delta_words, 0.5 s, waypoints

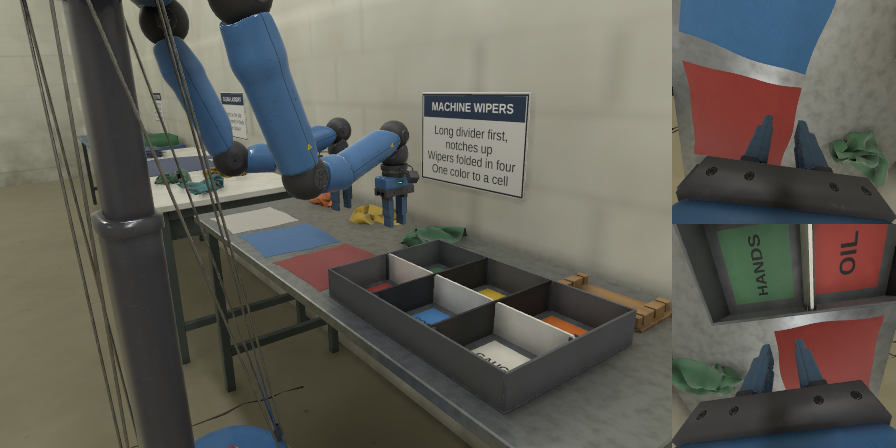R 139 369 1236, 1 100 0, -82 0 -57, 32. L 1 370 1431, 0 100 0, 82 0 58, 32. Base. Camera 512, -1 29 96, 100 5 0

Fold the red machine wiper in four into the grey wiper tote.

R right 1 near 1 tipaway 0 L near 1 tipaway 0 B507555469
